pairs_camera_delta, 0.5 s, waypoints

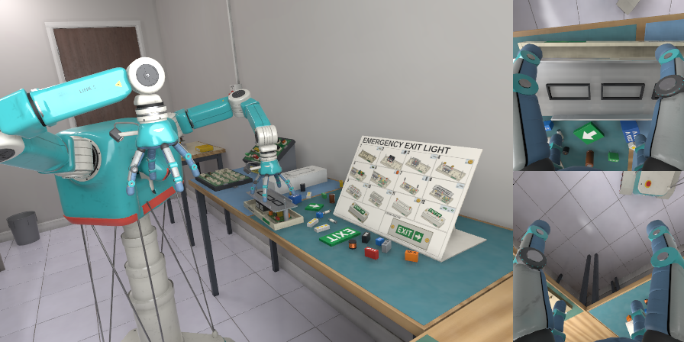R -194 20 721, 12 96 25, 79 -24 56, 126, tips 0 -73 123, 72 0 123, 0 72 123, -72 0 123. L 59 80 1257, 12 96 25, -92 1 39, 126, tips 0 79 119, 79 0 119, 0 -79 120, -80 0 119. Base. Camera 486, -11 -96 -25

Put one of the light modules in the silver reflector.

R: position x=+0 y=+0 z=+0 | L: position x=+55 y=-34 z=+59 rotation rx=-2.0 ry=-17.0 rz=-4.3 grip=-17 thumb thumb_x=+0 thumb_y=-13 thumb_z=+4 index index_x=-23 index_y=+0 index_z=+4 middle middle_x=+0 middle_y=+24 middle_z=+4 ring ring_x=+24 ring_y=+0 ring_z=+4 | base forward=+0 left=+0 turn_left=+0.0
